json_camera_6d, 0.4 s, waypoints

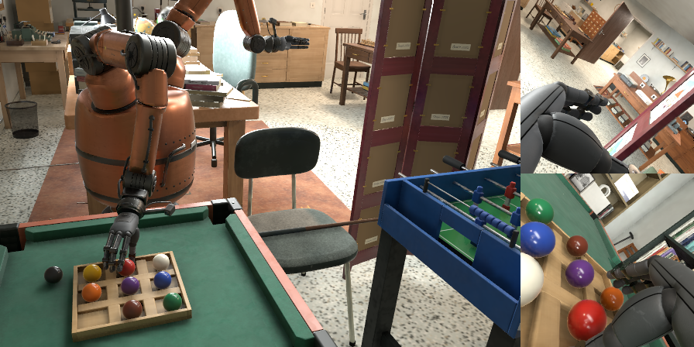R -297 198 976, -6 99 -8, -1 -8 -100, 81, tips 14 -7 104, 18 89 104, 3 89 106, -11 90 102. L 180 -519 1751, 99 9 -15, -17 30 -94, 81, tips 13 10 103, 18 -89 104, 3 -89 105, -11 -90 102. Camera 1359, 5 -92 -39
{"right": {"position": [-0.297, 0.198, 0.976], "rotation": [0.998, 0.060, -0.019, -0.014, -0.081, -0.997], "gripper": 0.081, "thumb": [0.014, -0.007, 0.104], "index": [0.018, 0.089, 0.104], "middle": [0.003, 0.089, 0.106], "ring": [-0.011, 0.090, 0.102]}, "left": {"position": [0.180, -0.519, 1.751], "rotation": [0.039, -0.951, -0.307, -0.165, 0.297, -0.941], "gripper": 0.081, "thumb": [0.013, 0.010, 0.103], "index": [0.018, -0.089, 0.104], "middle": [0.003, -0.089, 0.105], "ring": [-0.011, -0.090, 0.102]}}

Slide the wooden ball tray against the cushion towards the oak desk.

{"right": {"position": [-0.314, 0.175, 1.033], "rotation": [0.998, 0.062, -0.016, -0.011, -0.079, -0.997], "gripper": 0.081, "thumb": [0.012, -0.012, 0.102], "index": [0.018, 0.089, 0.104], "middle": [0.003, 0.089, 0.106], "ring": [-0.011, 0.091, 0.102]}, "left": {"position": [0.180, -0.519, 1.751], "rotation": [0.039, -0.951, -0.307, -0.165, 0.297, -0.941], "gripper": 0.081, "thumb": [0.013, 0.010, 0.103], "index": [0.018, -0.089, 0.104], "middle": [0.003, -0.089, 0.105], "ring": [-0.011, -0.090, 0.102]}}
